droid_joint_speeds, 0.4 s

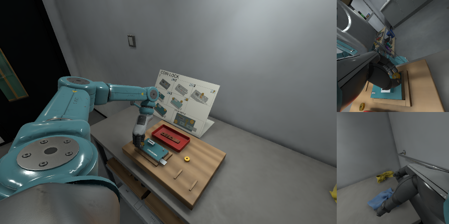R joints -3 26 29 140 61 -70 51, 425 -269 226, 36 77 -53, 92 -38 6, 96, tips 15 -12 123, 21 106 124, 4 106 125. L joints 83 83 -96 78 -66 100 35, 299 531 84, 0 0 -100, 74 67 0, 18, tips 17 -31 124, 24 -63 125, 6 -64 125. Torso joints 295. Base. Head 55 34. Camera 124 73 570, 48 68 -55, 82 -58 0

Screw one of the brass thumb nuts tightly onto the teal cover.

[0.00, 0.00, 0.00, 0.01, 0.00, 0.00, 0.00, 0.00, 0.000, 0.000, 0.000, 0.000, 0.000, 0.000, 0.000, 0.000, 0.000, 0.00, -0.09, 0.04, 0.35, -0.62, 0.25, -0.77, 1.00, 0.006, -0.044, -0.024, -0.003, 0.025, -0.011, -0.002, 0.022, -0.011, 0.000, 0.000, 0.000, 0.000, 0.00, 0.00]
